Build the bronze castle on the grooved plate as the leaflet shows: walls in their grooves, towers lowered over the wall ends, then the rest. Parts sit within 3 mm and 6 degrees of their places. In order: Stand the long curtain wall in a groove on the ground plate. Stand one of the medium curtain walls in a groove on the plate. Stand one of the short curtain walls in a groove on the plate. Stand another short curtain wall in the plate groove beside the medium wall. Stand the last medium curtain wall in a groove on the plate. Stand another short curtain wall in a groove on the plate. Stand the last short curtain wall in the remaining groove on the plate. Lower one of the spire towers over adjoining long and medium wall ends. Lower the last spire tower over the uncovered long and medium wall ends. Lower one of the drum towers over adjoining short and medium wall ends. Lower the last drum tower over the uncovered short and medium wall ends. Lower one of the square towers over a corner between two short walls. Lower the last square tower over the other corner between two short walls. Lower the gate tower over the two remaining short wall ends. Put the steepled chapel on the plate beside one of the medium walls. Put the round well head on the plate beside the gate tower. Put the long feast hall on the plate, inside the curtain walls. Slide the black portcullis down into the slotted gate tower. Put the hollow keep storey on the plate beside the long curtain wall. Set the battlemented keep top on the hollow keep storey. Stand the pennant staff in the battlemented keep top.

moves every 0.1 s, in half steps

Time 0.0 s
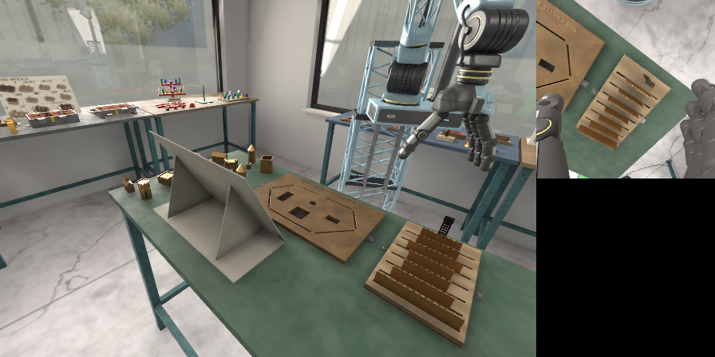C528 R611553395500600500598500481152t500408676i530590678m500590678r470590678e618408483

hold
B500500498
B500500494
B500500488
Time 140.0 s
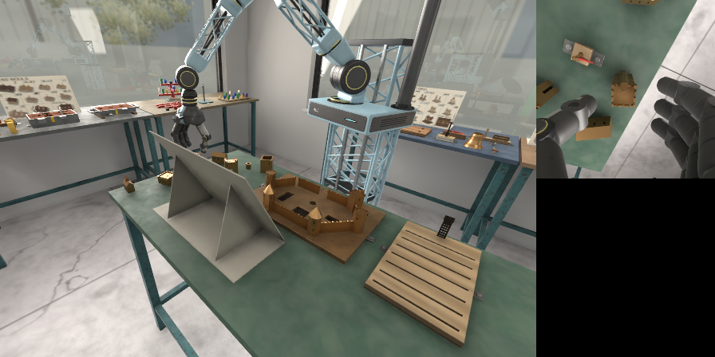C528 R417590497497600502407496538074t500451676i530547678m500548678r470548678e493434518

R503538500t500505500i500495500m500495500r500495500
R503546500t500509500i500491500m500491500r500491500
R501542502t500511500i500489500m500489500r500489500
R501530502t500512500i500488500m500488500r500488500
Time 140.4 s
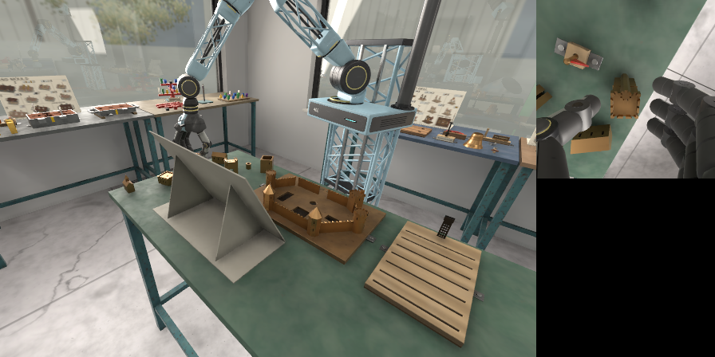C528 R418598497497600502407497537060t500457676i530540678m500540678r470540678e489439517

R501522502t500512500i500488500m500488500r500488500
Rt500512500i500488500m500488500r500488500
R500502500t500512500i500488500m500488500r500489500
Rt500512500i500488500m500488500r500489500
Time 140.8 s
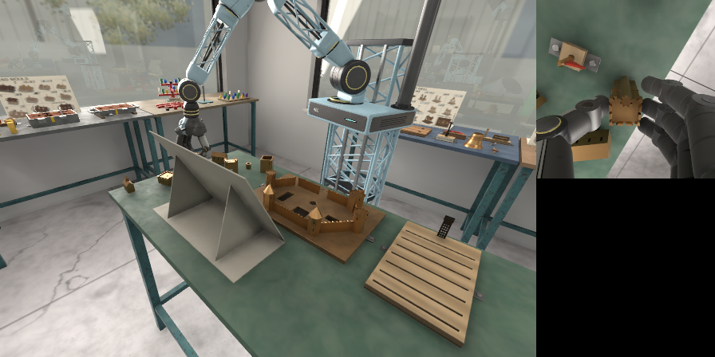C528 R418601498497600502407497537036t500469676i530527678m500528678r470528678e488441517

Rt500502499i500499500m500499499r500499500
Rt500510496i500498498m500495497r500498498
Rt500518492i500495497m500490495r500495497
Rt500523490i500491496m500487495r500491496
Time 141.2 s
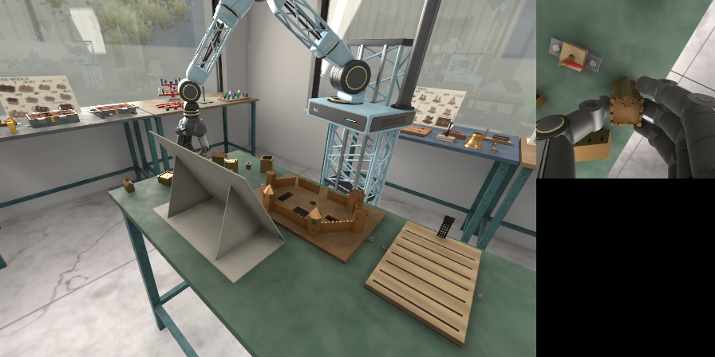C528 R418601497497600502407496537029t500474675i530520677m500526678r470521676e488441517

Rm500485496r500493498
Rt500519493i500494498m500480494r500494499
Ri500495499m500476493
Ri500494499r500497500
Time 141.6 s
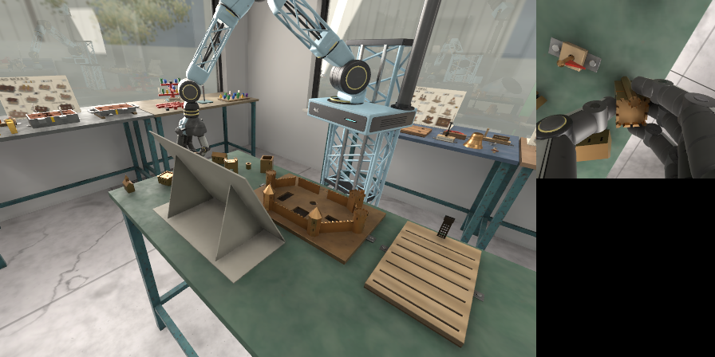C528 R418601498497600502407496537028t500479673i530515675m500530679r470514674e488441517

Rm500475493
R500496500t500518493
R500478500500498500500e509486513
R504456499500496500500t500519493i500494498m500474492r500498500
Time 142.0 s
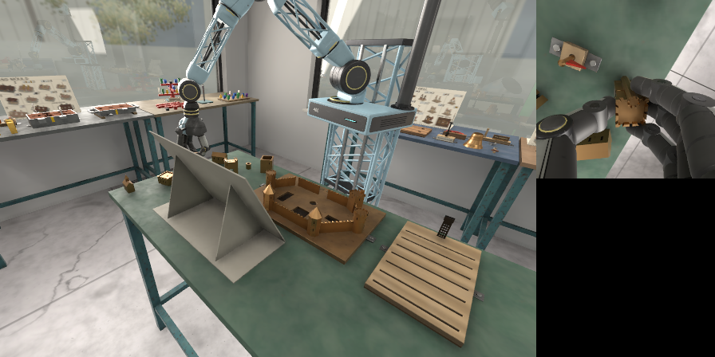C528 R418600497497600502407497537028t500478674i530514676m500529679r470512674e488440518

R517428496500486500500
R536412487500470500500
R557424480500450497500
R574448475502436496500
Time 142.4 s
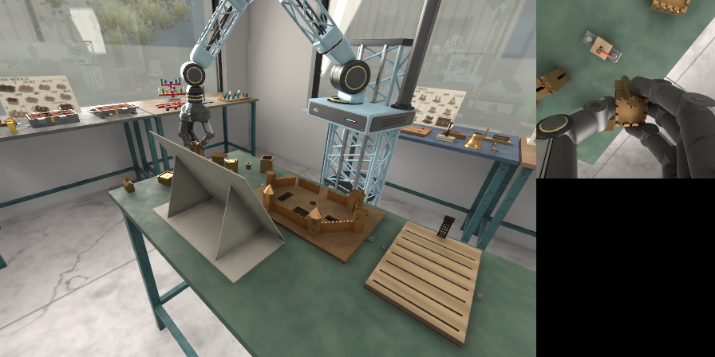C528 R425585495497600501401497516027t500479675i530514676m500529680r470510674e498428522

R581474472502430496500
R583486470499428496500
R584492472499428496500
R583494473499428496500
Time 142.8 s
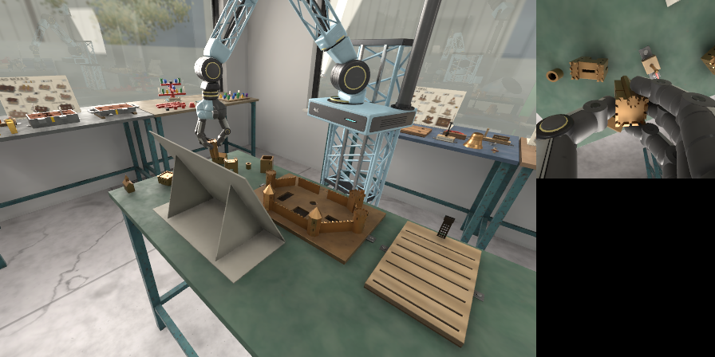C528 R443582489498600501407499463028t500478675i530514676m500529680r470510674e505421525

R583494470499428496500e517486520
R581494472499428496500e516486521
R583494473499428496500i500493498m500473491e517488517
R584494472499430496500e516488515
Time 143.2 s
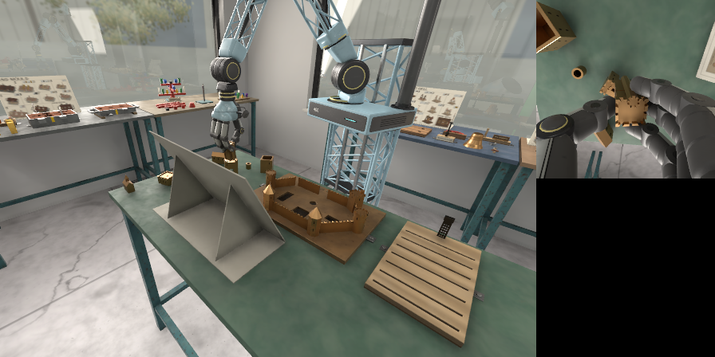C528 R461581483501600500441501419027t500478675i530514676m500529680r470510674e509418528

R583494470497430497500
R583492473497428497500
R584494475497428497500
R583494473497428497500
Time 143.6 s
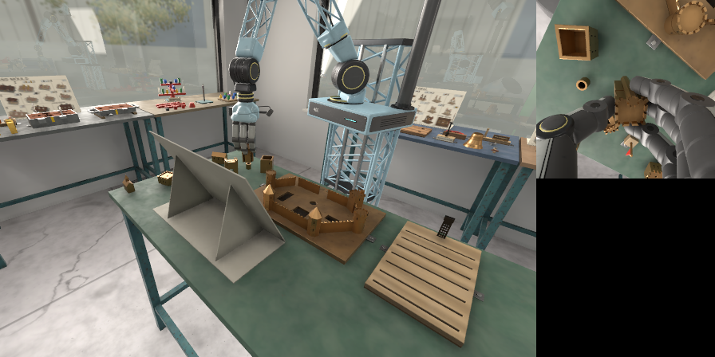C528 R479581477502600500491500400027t500478675i530513676m500529680r470510674e513415530

R581494472496428495500
R581494472496430495500
R583494473495430497500
R583494470495428497500e500504506
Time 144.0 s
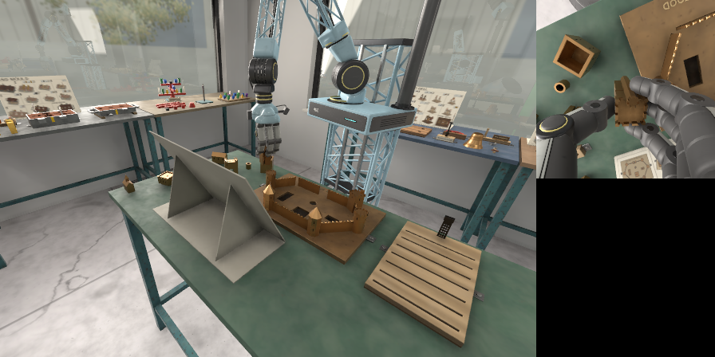C528 R495581471504600499538498407027t500478675i530513676m500529680r470510674e515414530

R584494472496428498500e494508505
R583496473495430497500e492508499
R583494473495430497500e493508495
R580496473495432497500
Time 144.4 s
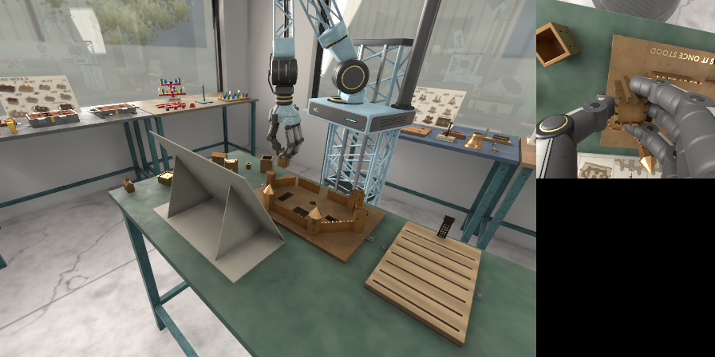C528 R513580465506600499580495441027t500478675i530513676m500529680r470510674e514415529

R567508476495442497500t500518493i500493496m500473490
R549520484496458498500
R526524490497478497500
R510520496
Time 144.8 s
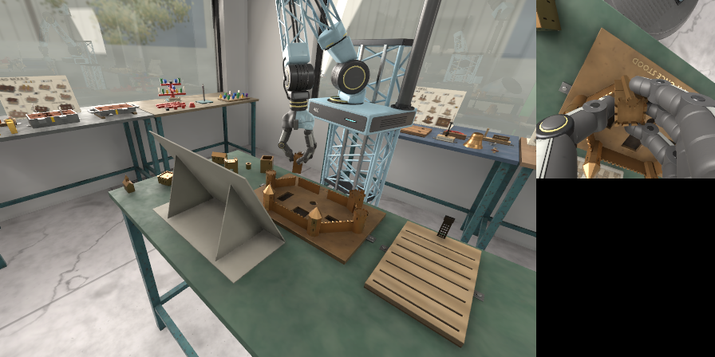C528 R526584461507600498597493476028t500478675i530513675m500529680r470510674e510418523

R500510503
R498502501500500500500
hold
hold
